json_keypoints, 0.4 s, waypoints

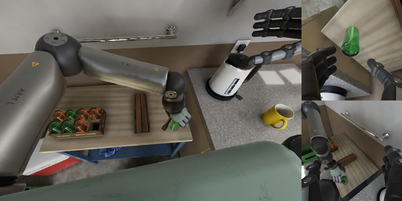R 353 -328 544, 57 69 -44, 79 -61 6, 126, tips 0 -75 145, 23 74 147, 0 74 147, -23 74 147. L 367 -196 152, 17 -27 -95, 78 63 -4, 64, tips 0 42 145, 23 -40 146, 0 -40 147, -23 -40 146. Base. Camera 122 -18 709, 55 -10 -83, -19 -98 0
{"right": {"points": [284.4, -411.8, 596.2, 295.0, -284.0, 538.9, 410.5, -372.9, 548.2], "thumb": [0.0, -75.4, 145.1], "index": [23.0, 73.7, 146.7], "middle": [0.0, 73.7, 146.7], "ring": [-23.0, 73.7, 146.7]}, "left": {"points": [345.9, -163.3, 265.5, 399.6, -169.8, 150.4, 333.9, -222.4, 153.6], "thumb": [0.0, 42.1, 144.9], "index": [23.0, -40.1, 146.2], "middle": [0.0, -39.8, 146.7], "ring": [-23.0, -39.8, 146.4]}, "base": [0.0, 0.0, 0.000]}

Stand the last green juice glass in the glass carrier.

{"right": {"points": [284.8, -410.8, 596.7, 295.4, -283.0, 539.3, 410.9, -371.9, 548.8], "thumb": [0.0, -75.3, 145.1], "index": [23.0, 73.6, 146.8], "middle": [0.0, 73.6, 146.8], "ring": [-23.0, 73.6, 146.8]}, "left": {"points": [344.3, -173.3, 254.2, 398.5, -180.1, 139.4, 332.9, -232.6, 142.3], "thumb": [0.0, 41.8, 144.9], "index": [23.0, -40.4, 146.2], "middle": [0.0, -40.5, 146.5], "ring": [-23.0, -39.9, 146.3]}}
